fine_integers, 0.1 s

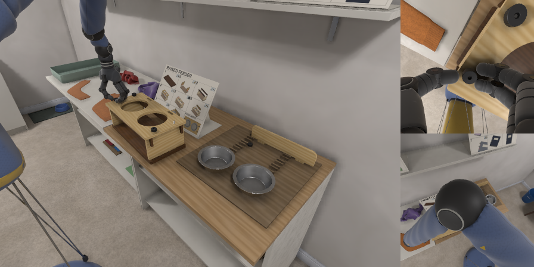R 698 204 156, 0 -1 -100, 28 -96 0, 26, tips 0 -25 158, 15 24 160, -15 24 161. Base. Camera 55 -794 685, 68 48 -56, 57 -82 0
69848,20388,15597,31062,4359,-12,2606,0,-2482,15823,1517,2379,16008,-1517,2368,16053,0,0,0

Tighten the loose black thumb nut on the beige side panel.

69737,20257,15591,29156,11705,-25,2587,0,-2496,15840,1517,2389,16012,-1517,2348,16048,1,3,0
